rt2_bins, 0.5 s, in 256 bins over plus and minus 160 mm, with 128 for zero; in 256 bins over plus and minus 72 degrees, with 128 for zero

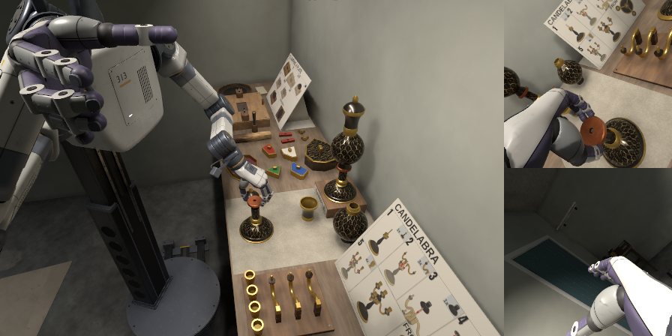R 492 -452 802, 100 -1 2, -1 -100 0, 96, tips 15 -12 123, 21 106 124, 4 106 125, -13 107 122, -28 104 102. L 431 53 152, 1 0 -100, -100 2 -1, 45, tips 14 -12 125, 24 -72 126, 6 -73 125, -10 -43 56, -22 -42 51. Base. Camera 665 -672 884, -25 75 -62, 96 28 -5

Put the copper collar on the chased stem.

0 128 128 128 128 128 128 0 128 128 128 128 128 128 128 128 128 128 128 128 128 128 128 128 128 113 128 128 128 174 128 128 128 128 128 128 128 128 128 128 128 128 128 128 128 128 128 128
